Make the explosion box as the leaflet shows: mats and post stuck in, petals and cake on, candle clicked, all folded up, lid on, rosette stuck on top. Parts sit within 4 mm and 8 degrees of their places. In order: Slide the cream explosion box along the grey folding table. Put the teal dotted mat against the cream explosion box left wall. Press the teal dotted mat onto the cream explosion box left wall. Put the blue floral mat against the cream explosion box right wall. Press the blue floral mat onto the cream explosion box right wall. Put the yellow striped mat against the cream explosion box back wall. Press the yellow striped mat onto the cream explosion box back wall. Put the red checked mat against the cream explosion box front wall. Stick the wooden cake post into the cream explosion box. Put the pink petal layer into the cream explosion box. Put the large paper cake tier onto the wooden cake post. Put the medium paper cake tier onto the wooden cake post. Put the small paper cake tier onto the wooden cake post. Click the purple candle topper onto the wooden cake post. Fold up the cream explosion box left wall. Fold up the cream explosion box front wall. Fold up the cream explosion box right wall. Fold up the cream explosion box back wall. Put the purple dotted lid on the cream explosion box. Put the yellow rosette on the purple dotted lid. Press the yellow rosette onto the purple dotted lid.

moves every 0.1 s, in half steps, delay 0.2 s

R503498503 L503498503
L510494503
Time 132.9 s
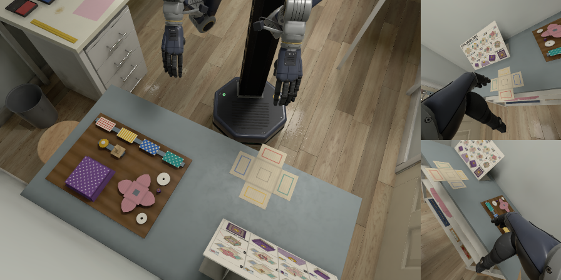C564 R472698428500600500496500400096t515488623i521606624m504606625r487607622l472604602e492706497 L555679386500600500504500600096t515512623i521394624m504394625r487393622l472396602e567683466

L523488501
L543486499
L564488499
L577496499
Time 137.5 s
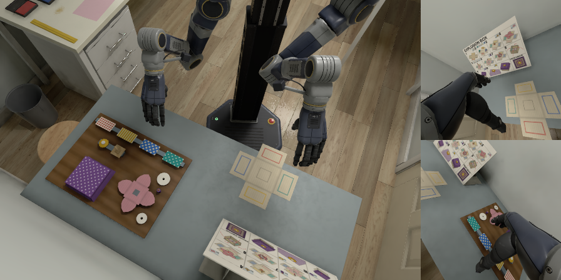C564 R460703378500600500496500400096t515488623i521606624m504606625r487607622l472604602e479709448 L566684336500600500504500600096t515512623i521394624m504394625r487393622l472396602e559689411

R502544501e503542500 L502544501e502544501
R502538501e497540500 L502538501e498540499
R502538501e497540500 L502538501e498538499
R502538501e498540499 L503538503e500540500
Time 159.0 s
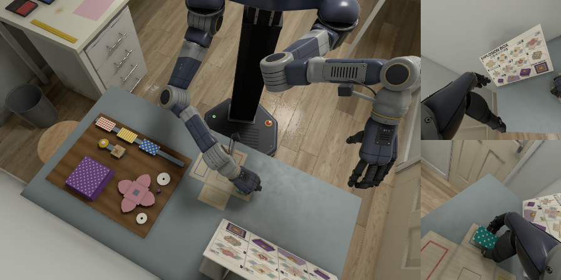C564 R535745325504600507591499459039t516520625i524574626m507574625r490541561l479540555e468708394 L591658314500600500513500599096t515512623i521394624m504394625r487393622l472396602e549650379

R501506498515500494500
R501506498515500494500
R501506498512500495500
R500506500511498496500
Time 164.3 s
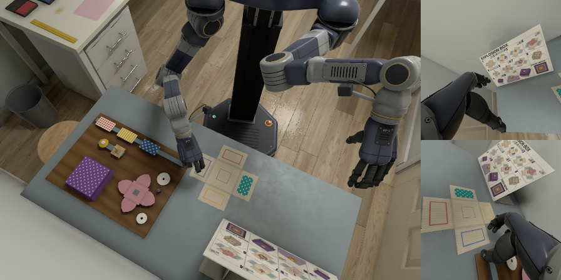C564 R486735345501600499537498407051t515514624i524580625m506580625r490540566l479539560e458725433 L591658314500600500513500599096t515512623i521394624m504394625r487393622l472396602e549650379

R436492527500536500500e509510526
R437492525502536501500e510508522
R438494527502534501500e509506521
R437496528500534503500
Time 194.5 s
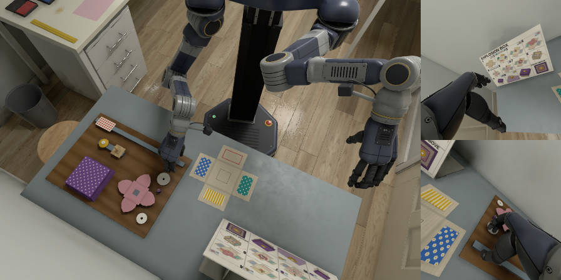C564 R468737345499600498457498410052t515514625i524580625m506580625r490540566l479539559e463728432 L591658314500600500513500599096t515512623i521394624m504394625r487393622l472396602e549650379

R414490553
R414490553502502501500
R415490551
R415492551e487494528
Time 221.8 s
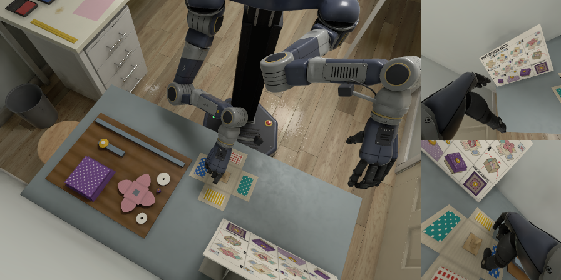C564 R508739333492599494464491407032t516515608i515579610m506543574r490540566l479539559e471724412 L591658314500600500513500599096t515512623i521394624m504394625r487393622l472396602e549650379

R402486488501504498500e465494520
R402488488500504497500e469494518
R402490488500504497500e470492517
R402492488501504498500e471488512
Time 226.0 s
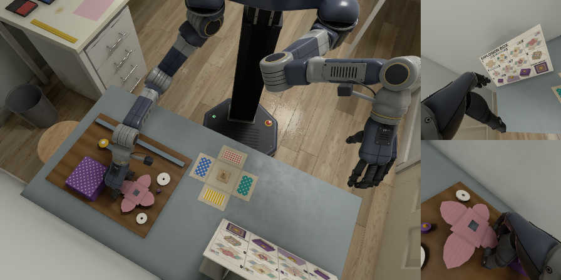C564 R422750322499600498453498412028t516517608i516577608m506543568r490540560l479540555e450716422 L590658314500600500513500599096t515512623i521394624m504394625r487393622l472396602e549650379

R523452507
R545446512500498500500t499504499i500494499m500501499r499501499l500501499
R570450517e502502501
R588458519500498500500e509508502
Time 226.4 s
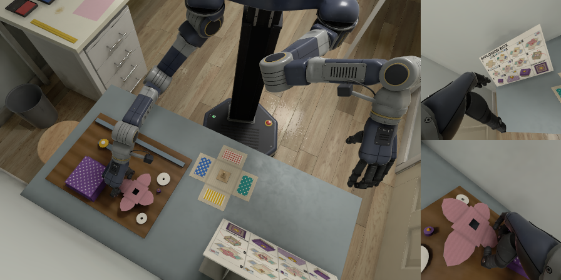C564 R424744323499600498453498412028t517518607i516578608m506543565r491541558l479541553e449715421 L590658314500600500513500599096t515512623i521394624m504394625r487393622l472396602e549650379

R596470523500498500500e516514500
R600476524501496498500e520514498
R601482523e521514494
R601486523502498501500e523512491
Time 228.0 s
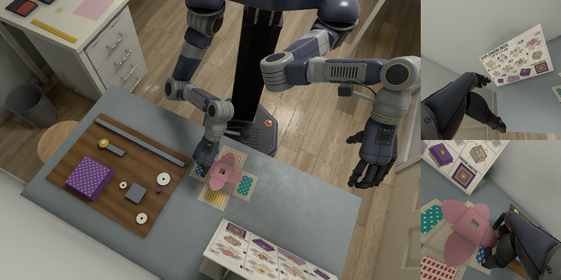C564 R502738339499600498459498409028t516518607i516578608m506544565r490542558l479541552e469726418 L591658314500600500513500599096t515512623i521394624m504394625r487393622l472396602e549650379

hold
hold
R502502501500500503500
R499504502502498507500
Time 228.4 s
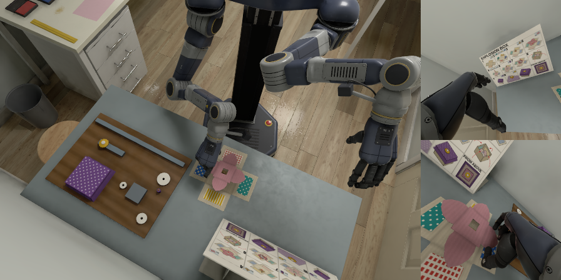C564 R503740340499600498460498408028t516518607i516578608m506544565r490542558l479541552e470726419 L591658314500600500513500599096t515512623i521394624m504394625r487393622l472396602e549650379

R499504502502498510500
R500504503504498511500
R500504503504498511500
R499508502502498510500
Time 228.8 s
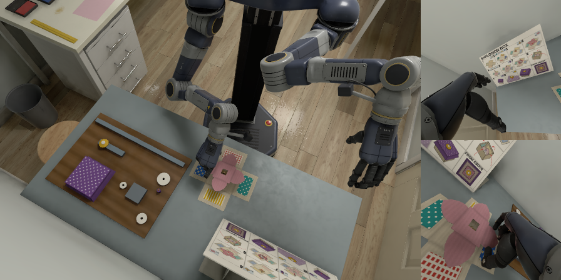C564 R503741340494600500461497408028t516518607i516578608m506544565r490542558l479541552e469726418 L591658314500600500513500599096t515512623i521394624m504394625r487393622l472396602e549650379

R499522502500498506500
R500538503
R500540503
R502532501
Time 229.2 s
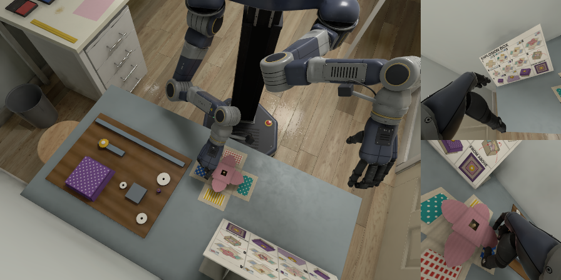C564 R502745340488599501462497407028t516518607i516578608m506544565r490542558l479541552e470726417 L591658314500600500513500599096t515512623i521394624m504394625r487393622l472396602e549650379

R502518501
hold
R500500503
hold
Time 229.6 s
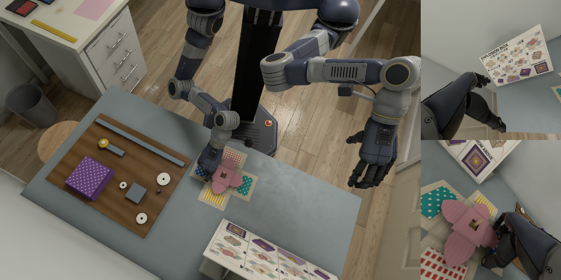C564 R502751340488599501463497407028t516518607i516578608m506544565r490542558l479541552e471728421 L591658314500600500513500599096t515512623i521394624m504394625r487393622l472396602e549650379

hold
R500502503
R500508503502500501500e495496496
R500510503
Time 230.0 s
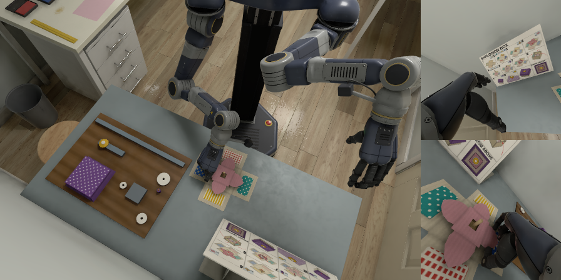C564 R502751340488599501462497407028t516518607i516578608m506544565r490542558l479541552e471728422 L591658314500600500513500599096t515512623i521394624m504394625r487393622l472396602e549650379

R502506501
R502504501
hold
hold
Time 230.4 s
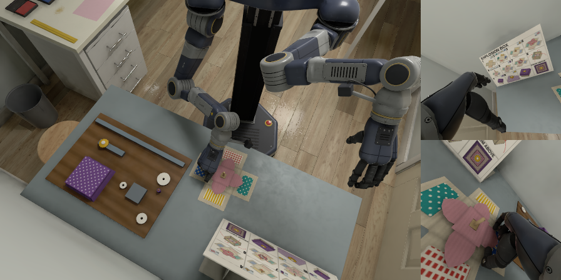C564 R502753340488599502462497407028t516518607i516578608m506544565r490542558l479541552e471728422 L591658314500600500513500599096t515512623i521394624m504394625r487393622l472396602e549650379

Rt500503499i501495498
Rt500501500i500498500
R500496503t500499500i500501501
R500482503i500501502
R502466501t500499500
R502460501t500498501i500499499
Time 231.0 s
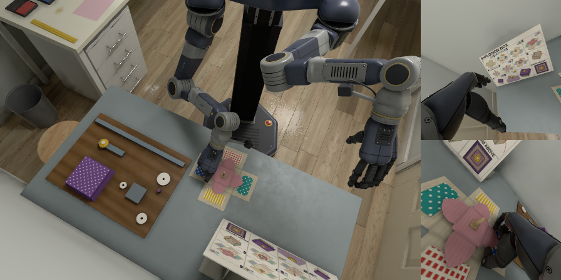C564 R502753340488599502462497407028t516518607i516577609m506544565r490542558l479541552e471728422 L591658314500600500513500599096t515512623i521394624m504394625r487393622l472396602e549650379

R502462501i500500498m500499505r500498503l500499503
R502478501m500500506r500497504
R500492503m500500506r500499506
R499498502m500500505l500500502
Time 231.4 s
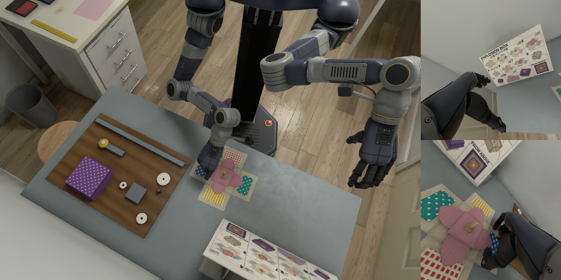C564 R502746340488599502462497407030t516516608i516578609m506544566r490541558l478541553e470726418 L591658314500600500513500599096t515512623i521394624m504394625r487393622l472396602e549650379

Rr500501503
Rr500500501l500500502
Rt501498504i500503506m500500505
Rt502491512i502512514m499501521
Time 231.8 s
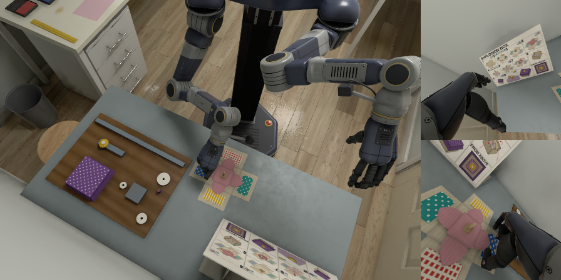C564 R502745340488599502462497407031t516515608i516579608m506543573r490540564l478540556e470726418 L591658314500600500513500599096t515512623i521394624m504394625r487393622l472396602e549650379

Rt500482515i504521515m498522542r500500501l501500501
Rt500477511i505521509m500555545
Rt498482503i505510503m501554528r500501501
Rt499492500i504502501m502540508l500499501
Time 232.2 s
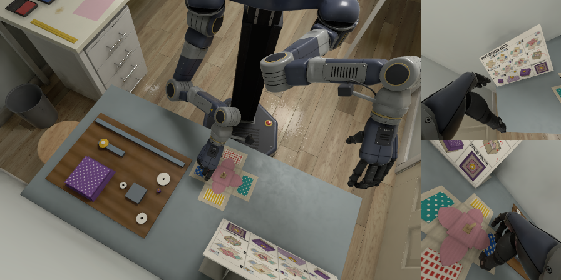C564 R502745340488599502462497407059t517502622i518597624m505553608r490540565l478540558e470726418 L591658314500600500513500599096t515512623i521394624m504394625r487393622l472396602e549650379

Rt499496499i503502500m501518500
hold
Rm500503500l500499501
hold
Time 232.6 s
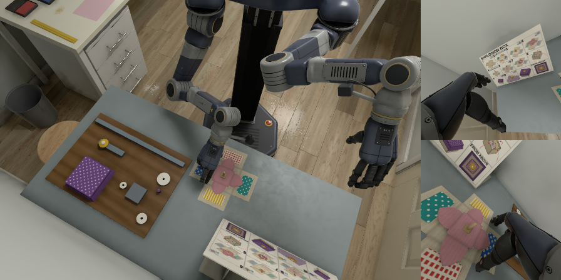C564 R502745340488599502462497407096t516488623i523605625m506605626r490540566l478539559e470726418 L591658314500600500513500599096t515512623i521394624m504394625r487393622l472396602e549650379

hold
R492488501500492500500t499513502i500493501m500492500l501500500
R481478497500486500500t499517502i500488501m500488500
R468474494500478497500t500515501m500489500
R457472492498470496500t500509499m500489499e464492522
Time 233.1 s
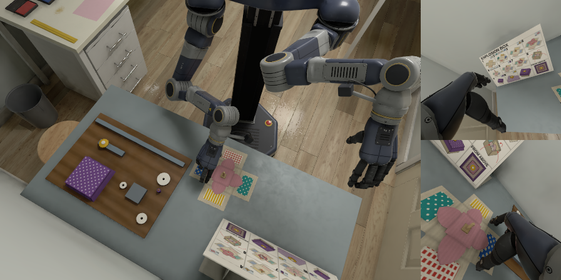C564 R501743340488599502466497406091t515494624i523599627m506602626r490540566l479539559e469726418 L591658314500600500513500599096t515512623i521394624m504394625r487393622l472396602e549650379

R448474490498466496500t500503500i500494499m500495500
R445478490501464496500t500502500i500498499m500495500
R445482490501462496500i500498499m500496500
R445484490501462496500t500502500i500502500m500499500
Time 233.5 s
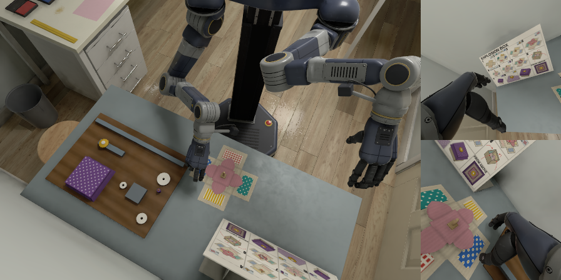C564 R491738338490600499488498401068t515506625i523589626m506590625r490541566l479539559e462724422 L591658314500600500513500599096t515512623i521394624m504394625r487393622l472396602e549650379

R447486489501464496500t500508500i500498501m500497500r500500499l500500499
R448488490501464496500t500502500i500497500m500498500r500499500l500501500
R448492490501462496500t500507500i500493500m500495500r500500498l500501499
R447492489501462496500t500496500i500499500m500501500r500500501l500500501
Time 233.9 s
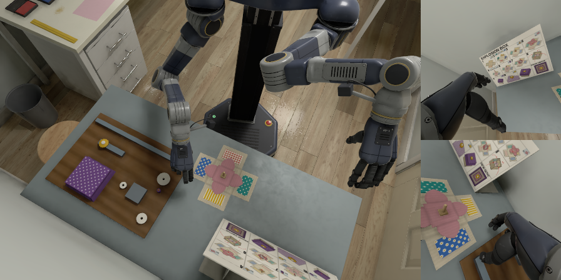C564 R479735335494600498517499401062t515511625i523588626m506587625r490540565l479539559e455721426 L591658314500600500513500599096t515512623i521394624m504394625r487393622l472396602e549650379

R447494489503464497500i500501500m500501500
R448498490503464497500
R451502490503464497500
R455506491501468498500e476468482
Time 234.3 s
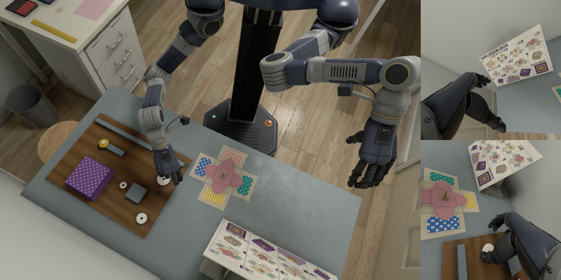C564 R467734332498600499543500410062t515509625i523586626m506586625r490540566l479539560e448716426 L590658314500600500513500599096t515512623i521394624m504394625r487393622l472396602e549650379

R468510494501476498500
R479512498500484497500
R493506499498492499500
R500500500
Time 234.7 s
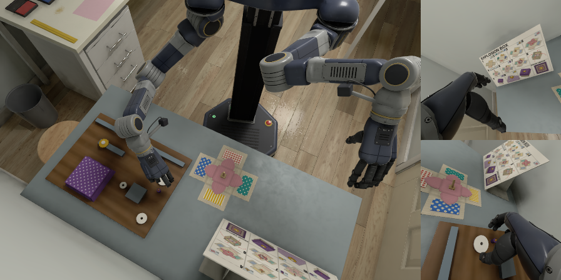C564 R458736331500600500562500421063t515508625i523586626m506586625r490540566l478539560e443709422 L590658314500600500513500599096t515512623i521394624m504394625r487393622l472396602e549650379

R502498501
hold
R502502501
R502516501502500501500
R502530501
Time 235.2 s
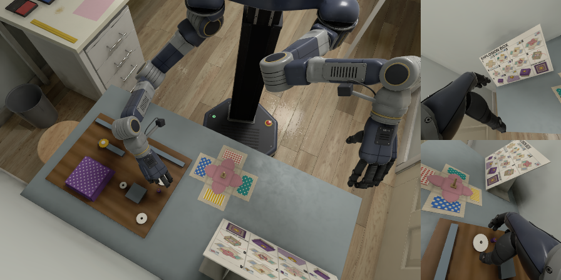C564 R457737330500600499563499423063t515508625i523586626m506586625r490540566l478539560e443709422 L591658314500600500513500599096t515512623i521394624m504394625r487393622l472396602e549650379

R503536500502500501500
R503534500
R502530501
R500524503
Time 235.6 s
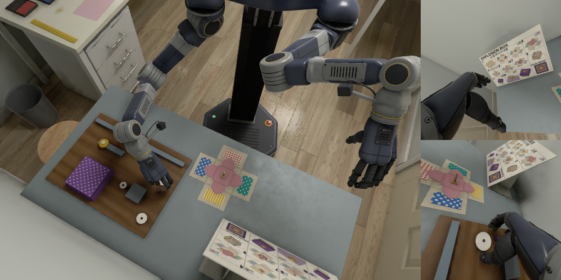C564 R457742330500600500563500423063t515508625i523586626m506586625r490540566l478539560e444711422 L590658314500600500513500599096t515512623i521394624m504394625r487393622l472396602e549650379

R500514503
R502504501
hold
hold
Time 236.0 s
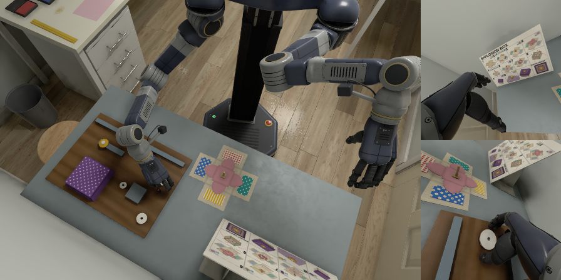C564 R457748330500600501563501423063t515508625i523586626m506586625r490540566l478539560e446713423 L590658314500600500513500599096t515512623i521394624m504394625r487393622l472396602e549650379

Rm500501500
hold
hold
R504496501
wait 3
Rt500507500i500492500m500492500
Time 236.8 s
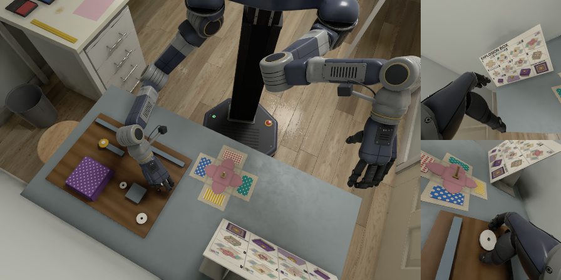C564 R457748330500600501563501423064t515508625i523586626m506587625r490540566l478539560e446713423 L590658314500600500513500599096t515512623i521394624m504394625r487393622l472396602e549650379

Rt500511500i500489500m500488500
Rt500511500i500490500
Rt500503500i500499500m500499500l500500499
Rt500507498i500497499m500497499r500500498l500500498
Rt501513498i500495499m500495499r500500497l501500497
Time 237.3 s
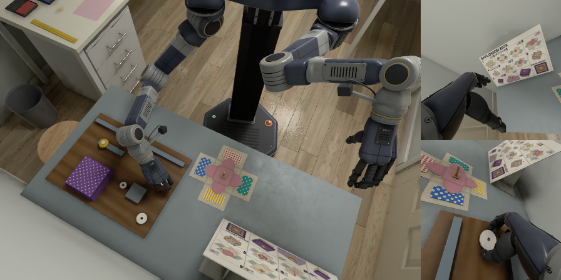C564 R457748330500600501563501423046t515516625i523577626m506577625r490540566l478539560e446713423 L590658314500600500513500599096t515512623i521394624m504394625r487393622l472396602e549650379

R502490501t501513498i499493499m500493499r500500497
R503476503t501513498i499492499m500492498r500500497l501501497
R513458503500502500500t501513498i499491499m500492498r500500497
R527444505500510500500t501514498r500500497l501501498e490486497
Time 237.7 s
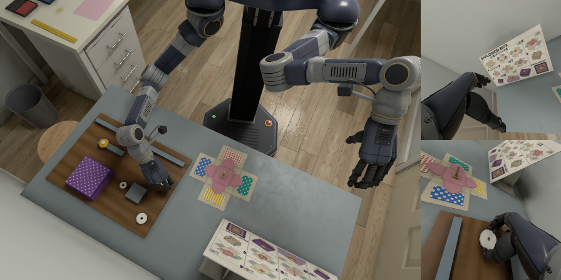C564 R457747330500600501563501423043t515518624i524577625m506577625r490540564l479539557e446712422 L590658314500600500513500599096t515512623i521394624m504394625r487393622l472396602e549650379

R550442506500518500500r500500497l500500498
R574446508502526501500
R593456510502530501500r500501497l500500498
R599466510500534500500
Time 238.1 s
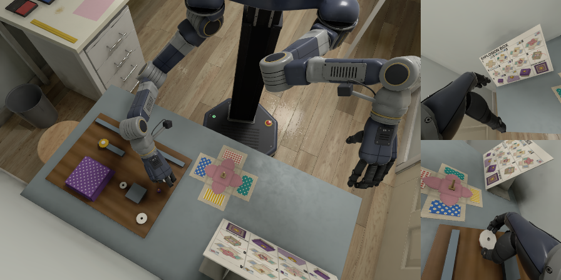C564 R463737330500600500557501418043t515518624i524576625m506576625r490540560l479540554e445711422 L590658314500600500513500599096t515512623i521394624m504394625r487393622l472396602e549650379

R602476510500536500500
R602484510500536500500t501513498i499493499m500494499r500501499l500501499
R600492511500534500500e530508465
R600500511500534500500r499501499l500501499e534504460
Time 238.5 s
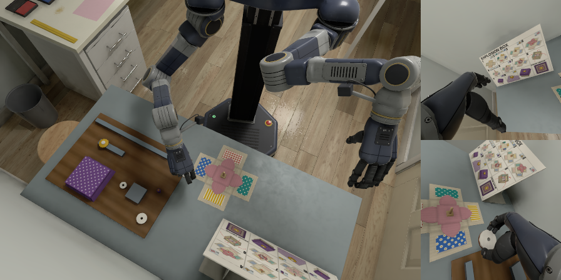C564 R484729332499600501535501406043t515518624i524576625m506576625r490541557l479540552e449714419 L591658314500600500513500599096t515512623i521394624m504394625r487393622l472396602e549650379

R596512510500534500500t501512498r499501499l500501499e542508460
R587524508500532500500e547512466
R567530507500524500500e539512478
R539532507500514500500e525512495
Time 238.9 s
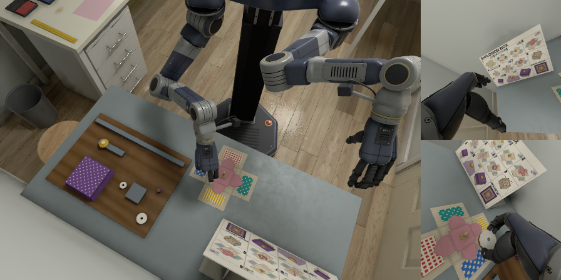C564 R505729334499600501510501401043t515518624i523576625m506576625r490542556l478542551e457716411 L591658314500600500513500599096t515512623i521394624m504394625r487393622l472396602e549650379

R517522504e512510502
R506510502e503504503
hold
hold
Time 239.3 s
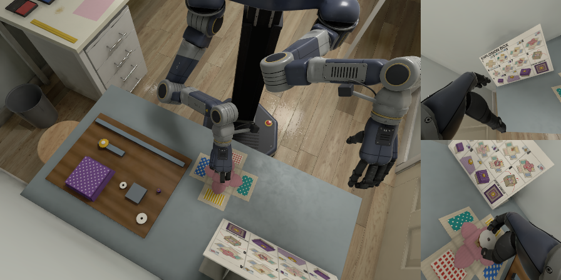C564 R515736335499600501498501400043t515517624i523576625m506575625r490542556l478542551e463718409 L591658314500600500513500599096t515512623i521394624m504394625r487393622l472396602e549650379

hold
R500506500498502499500
R498514499
R497520500
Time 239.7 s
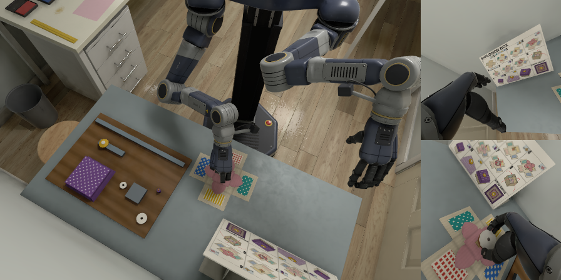C564 R515736335500600501498501400043t515517624i523576625m506575625r490542556l478542551e463718409 L591658314500600500513500599096t515512623i521394624m504394625r487393622l472396602e549650379

R500522503498500499500
R502530501
R500536500
R500532503
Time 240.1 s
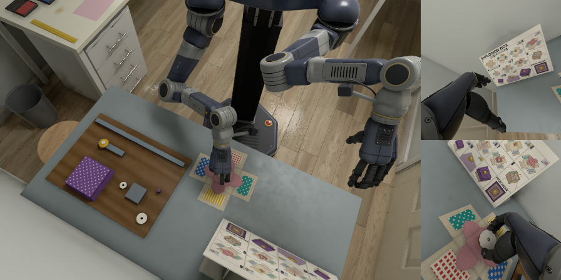C564 R515741334501600500497500400043t515517624i523576625m506575625r490542556l478542551e464720412 L591658314500600500513500599096t515512623i521394624m504394625r487393622l472396602e549650379

R500522503
R502512501
hold
hold
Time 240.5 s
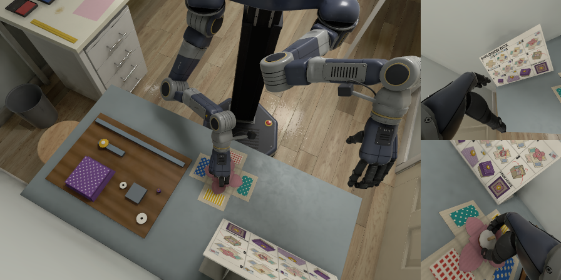C564 R515747334500600500497500400043t515517624i523576625m506575625r490542556l478542551e465723416 L591658314500600500513500599096t515512623i521394624m504394625r487393622l472396602e549650379

Rt500509499i500495500m500496499
R500498503t500503500i500498500m500498500
Rt500499500i500501500m500501500
Rt500498500i500502500m500502500
Rt500497500i500504500m500504500
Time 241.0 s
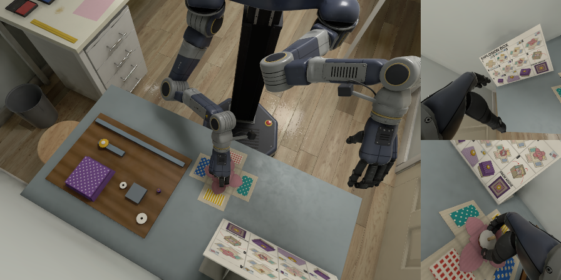C564 R515747334501600500497500400045t515516625i524576626m506576625r490542556l478542551e465723416 L591658314500600500513500599096t515512623i521394624m504394625r487393622l472396602e549650379

Rt500496500i500504500m500504500
Rt500496500i500504500m500504500r500500503l500498504
Rm500503500r500499504l500499503
Rt500499500r500500505l501498506
Rr500500504l500500503
